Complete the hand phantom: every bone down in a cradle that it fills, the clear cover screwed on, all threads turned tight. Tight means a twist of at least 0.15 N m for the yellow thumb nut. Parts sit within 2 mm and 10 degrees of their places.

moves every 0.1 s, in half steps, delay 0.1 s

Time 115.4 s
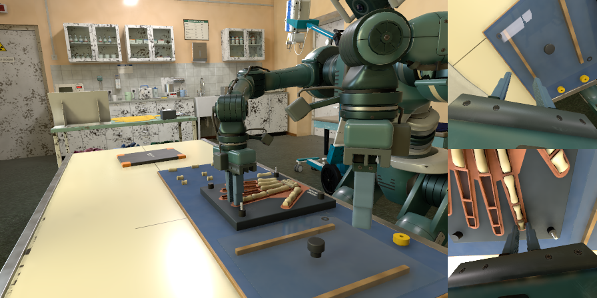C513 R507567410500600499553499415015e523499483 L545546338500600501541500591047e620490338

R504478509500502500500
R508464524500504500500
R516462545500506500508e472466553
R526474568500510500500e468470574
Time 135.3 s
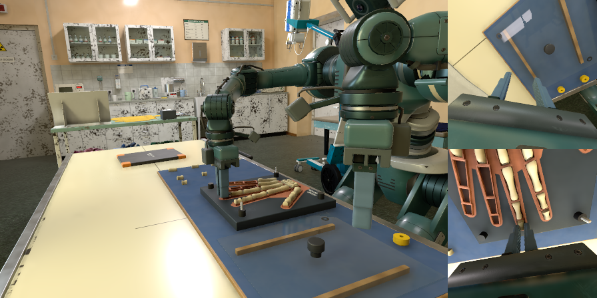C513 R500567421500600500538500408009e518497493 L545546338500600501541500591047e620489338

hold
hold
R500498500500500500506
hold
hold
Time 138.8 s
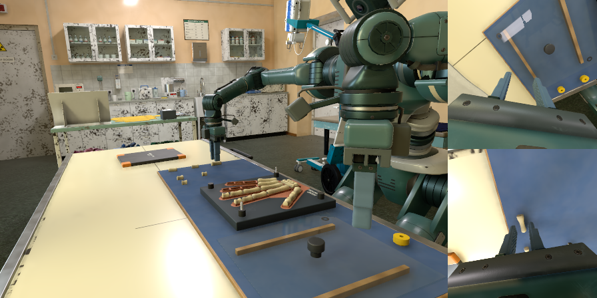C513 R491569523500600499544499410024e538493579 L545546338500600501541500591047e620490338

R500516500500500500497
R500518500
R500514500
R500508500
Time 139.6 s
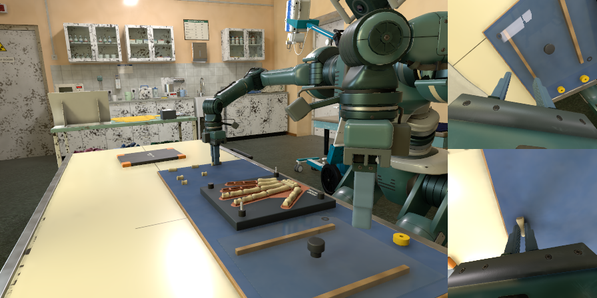C513 R491573523500600499544499410010e538494578 L545546338500600501541500591047e620490338

R500498500
R500492497
R501484494
R506464481500502500500
R510446463
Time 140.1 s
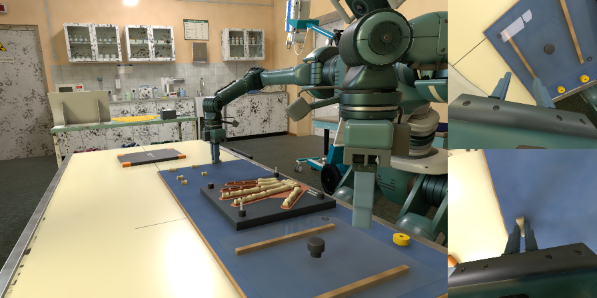C513 R491570522500600499544499410010e538494578 L545546338500600501541500591047e620490338

R518446437500504500500e479480478
R526454414500508500500e463478460
R531474397500510500500
R532490389500510500500
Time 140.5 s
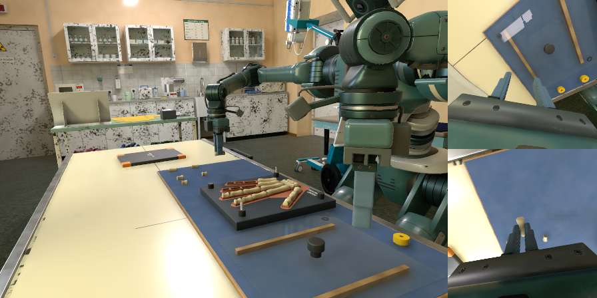C513 R497559504500600499539500408010e530489570 L545546338500600501541500591047e620489338

R534498388500508500500
R535500387500508500500e450494415
R532500386500510500500e454492407
R532500386500510500500e460494403
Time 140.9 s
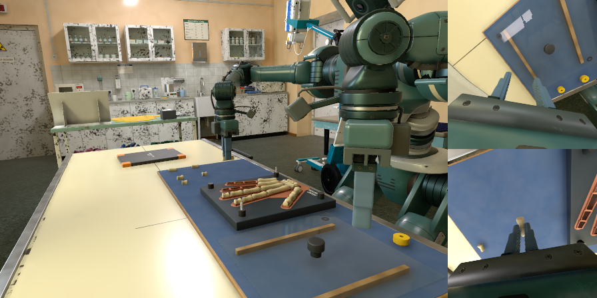C513 R504558482500600500534500406010e521489557 L545546338500600501541500591047e620489338

R532500386499510498500
R534500388497510500500
R533500391498508501500
R530500396500508500500
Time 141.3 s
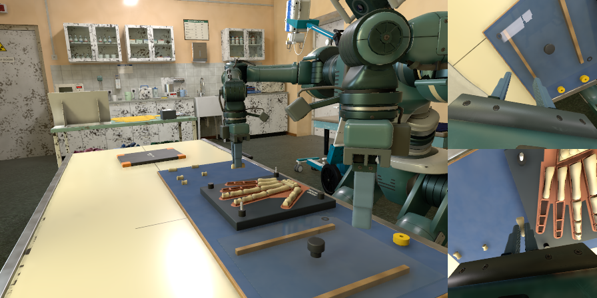C513 R511559457500600500526500404010e514489534 L545546338500600501541500591047e620489338

R526506414500508500500e498502417
R518512434e502500436
R510516460498502501500e503506463
R504522482
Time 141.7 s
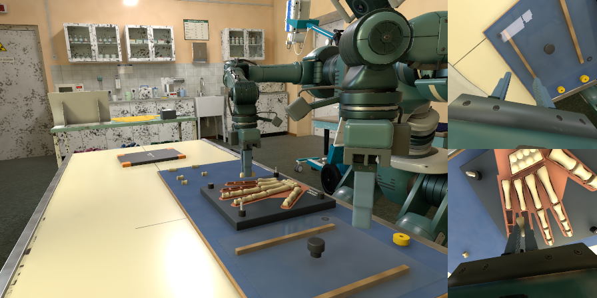C513 R516560440500600500522500402010e513490515 L545546338500600501541500591047e620489338

R501518494
R500510500
hold
hold
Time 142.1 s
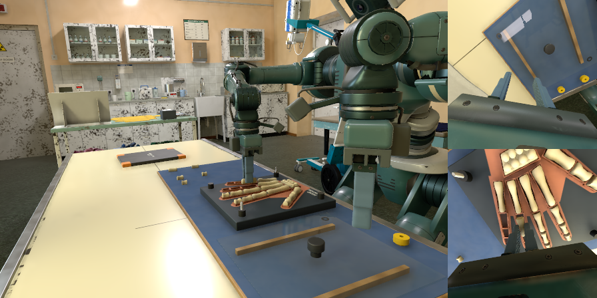C513 R517563438500600500522500402010e513492512 L545546338500600501541500591047e620489338

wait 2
R500506500
R500514500
R503516500
R500512500
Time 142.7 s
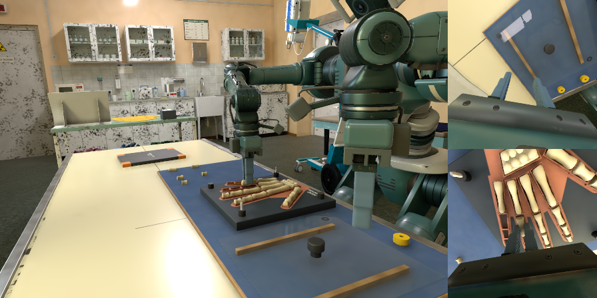C513 R517565439500600500522500402010e513493512 L545546338500600501541500591047e620489338

R500508500
hold
R500502500
hold
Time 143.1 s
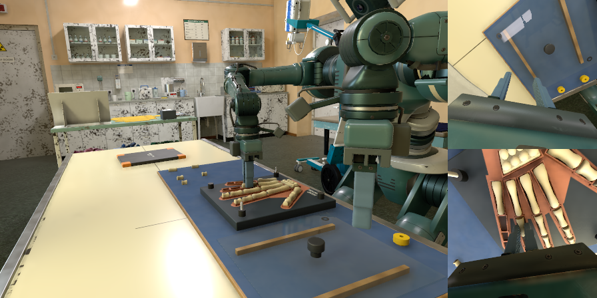C513 R517567439500600500522500402010e513494512 L545546338500600501541500591047e620489338

hold
hold
R500500500500500500506
hold
hold
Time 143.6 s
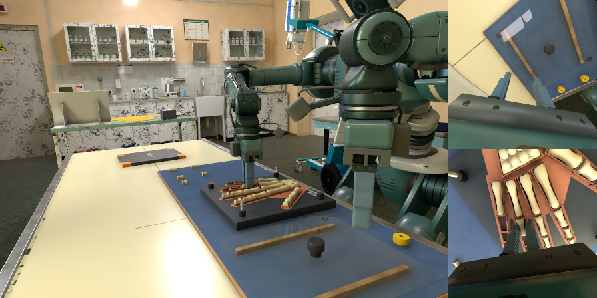C513 R517567439500600500522500402016e513494512 L545546338500600501541500591047e620489338

hold
R500496500
R498490501
R494478509
R487464522
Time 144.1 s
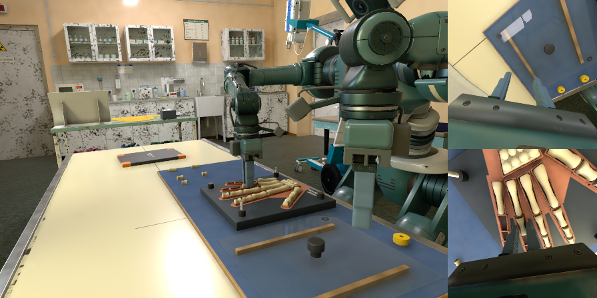C513 R517566439500600500522500402016e513493512 L545546338500600501541500591047e620489338

R475462544500498500507
R462474566499494498500
R450488584499494498500e502486580
R443496595500494500500
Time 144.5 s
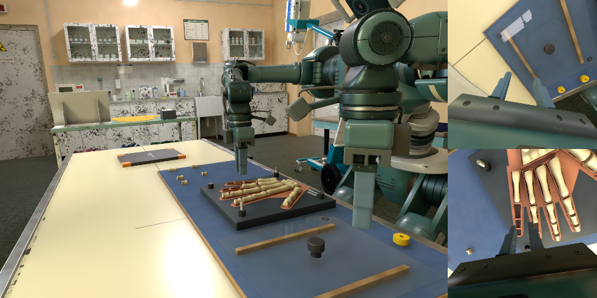C513 R511559448500600499524499403023e513490523 L545546338500600501541499591047e620489338

R443500597503494500500
R442502600502494499500
R442500600500492500500
R441500601500492500500
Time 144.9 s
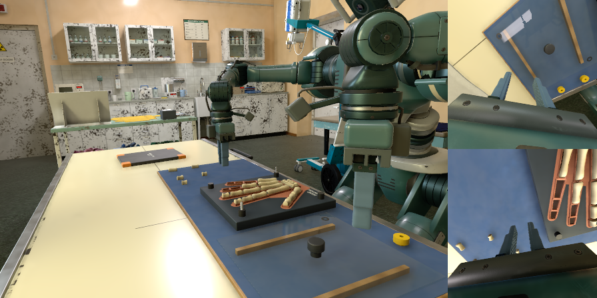C513 R497558472500600499529499404023e517490546 L545546338500600501541499591047e621489338

R440500600500494500500e526498565
R440502600501494502500e525494554
R441504599501494502500
R444510596500494500500
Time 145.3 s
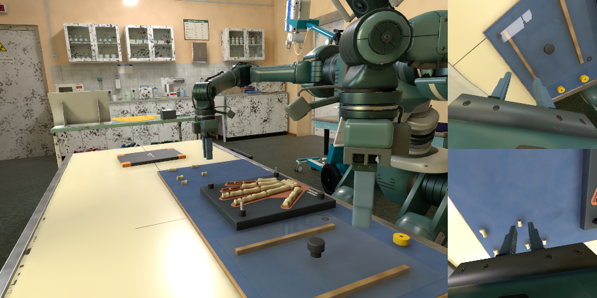C513 R485559491500600499533499406023e521489556 L545546338500600501541500591047e621489338

R448518588500494500500
R454530576503494500500
R466536555
R481534532500498500500
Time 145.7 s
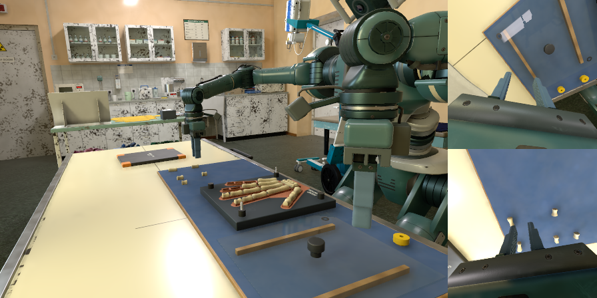C513 R474563510500600499537499407023e525492563 L545545338500600501541500591047e621490338

R492526516
R496514505
R498506501
hold
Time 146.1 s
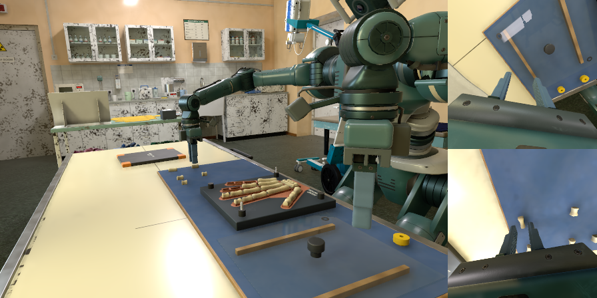C513 R471568515501600499538499408023e525494564 L545546338500600501541500591047e620490338

hold
hold
R499510498500498500500e496494495
R499518498500496500497e499498496
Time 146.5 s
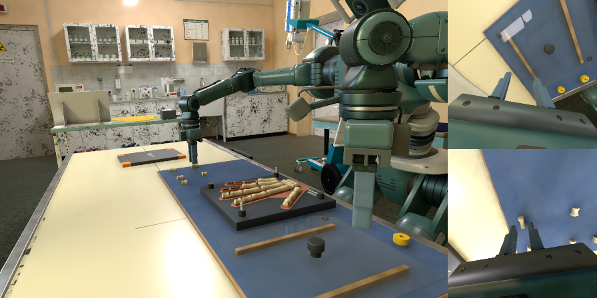C513 R471569515501600499539499408023e525494563 L545546338500600501541500591047e620490338

R500516500 Le500500500
R500514500
R500508500
R500502500500500500488
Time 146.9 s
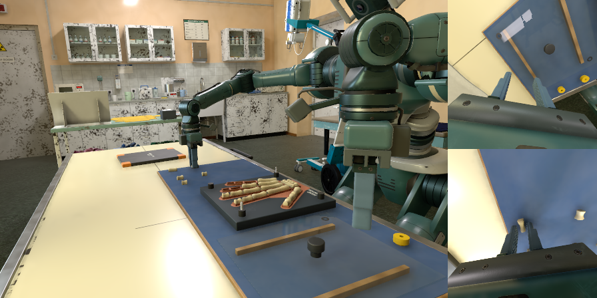C513 R471572515501600499540499408020e525496563 L545546338500600501541500591047e620490338

hold
hold
hold
hold
R500494497500500500497
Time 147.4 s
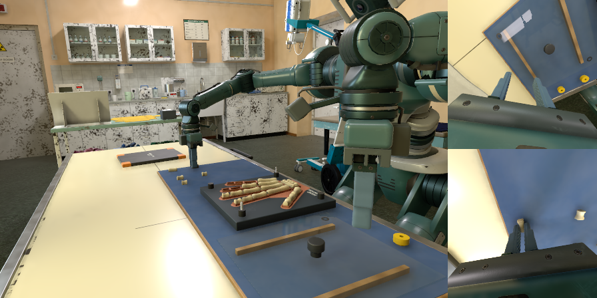C513 R471572515501600499540499408009e525496563 L545546338500600501541500591047e620490338

R502484493
R507464482e501480502
R515448466500502500500e497474500
R527446443500504500500e494474489
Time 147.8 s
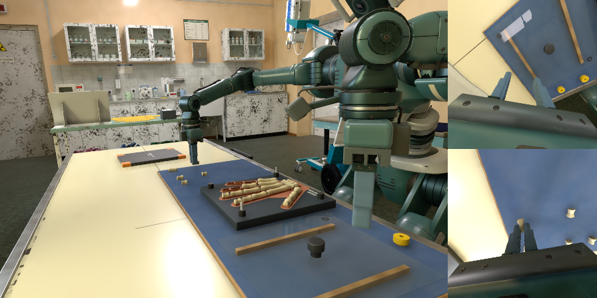C513 R472567512500600499540499408009e525494563 L545545338500600501541500591047e620489338

R536454421500506500500
R541470405500506500500
R547490395500508500500
R548500394500508500500
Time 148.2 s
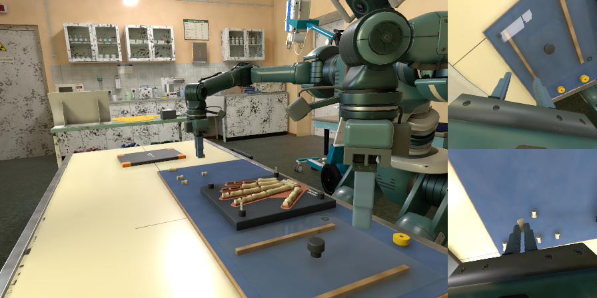C513 R482558491500600499535500406009e520490555 L545546338500600501541500591047e620489338

R548500394500508500500e474492435
R547500393500508500500
R547498393500508500500
R548500394499508498500
